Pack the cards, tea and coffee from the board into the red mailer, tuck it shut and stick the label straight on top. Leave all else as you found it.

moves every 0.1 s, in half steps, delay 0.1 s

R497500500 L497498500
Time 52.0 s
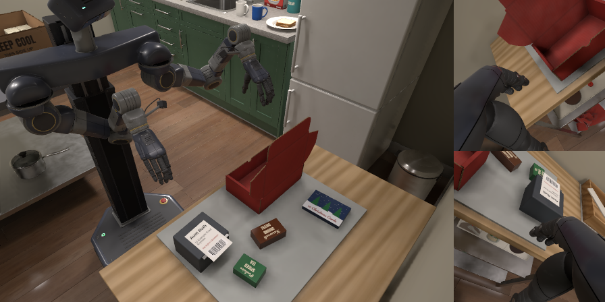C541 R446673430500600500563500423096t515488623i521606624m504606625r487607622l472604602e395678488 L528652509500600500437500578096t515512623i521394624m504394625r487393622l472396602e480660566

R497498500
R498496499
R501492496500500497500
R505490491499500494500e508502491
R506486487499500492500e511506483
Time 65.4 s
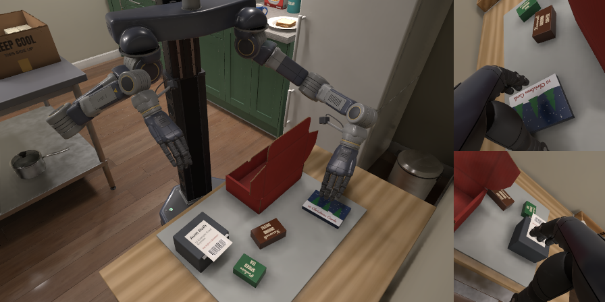C541 R464651422505600496571493429096t515488623i521606624m504606625r487607622l472604602e373639450 L585686419500600501558499581096t515512623i521394624m504394625r487393622l472396602e584644509

L489518466498512499500
L496506486
hold
L500498503
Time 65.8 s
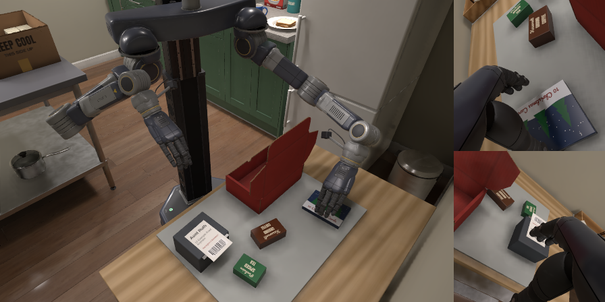C541 R463651422505600496571493429096t515488623i521606624m504606625r487607622l472604602e373639450 L583690412500600501565499576096t515512623i521394624m504394625r487393622l472396602e581642503

hold
hold
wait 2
L499498504
hold
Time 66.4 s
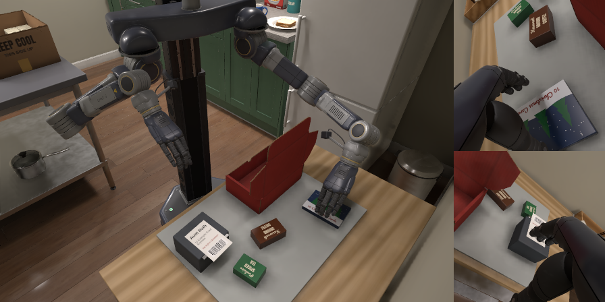C541 R463651422505600496571493429096t515488623i521606624m504606625r487607622l472604602e373639450 L583690412500600500564500577096t515512623i521394624m504394625r487393622l472396602e581642503

hold
L500498503
hold
L500502503
L499508502
L499518502
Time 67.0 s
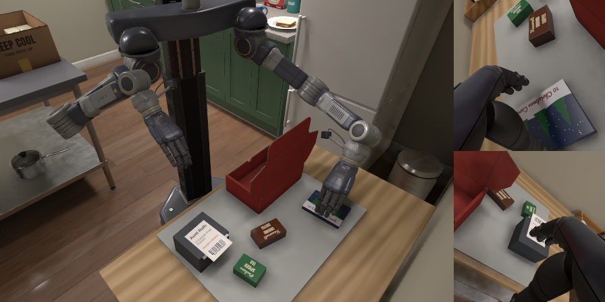C541 R463651422505600496571493429096t515488623i521606624m504606625r487607622l472604602e373639450 L583691412500600500564500577096t515512623i521394624m504394625r487393622l472396602e581643503

L497530503
L499538504
L500540503
L500534503
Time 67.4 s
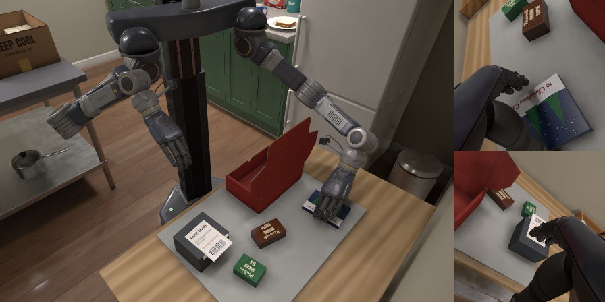C541 R463651422505600496571493429096t515488623i521606624m504606625r487607622l472604602e373639450 L583698412500600500564500577096t515512623i521394624m504394625r487393622l472396602e579646503

L499522504
L497512503
hold
hold
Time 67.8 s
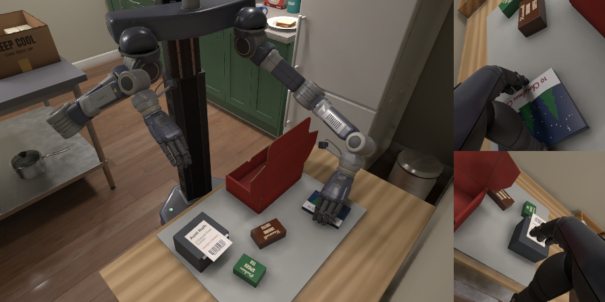C541 R463651423505600496571493429096t515488623i521606624m504606625r487607622l472604602e373639450 L583701412500600499564501577096t515512623i521394624m504394625r487393622l472396602e578647503

L500498503
L500484503m500499501
L499462502e513480500
L497444503e517476504
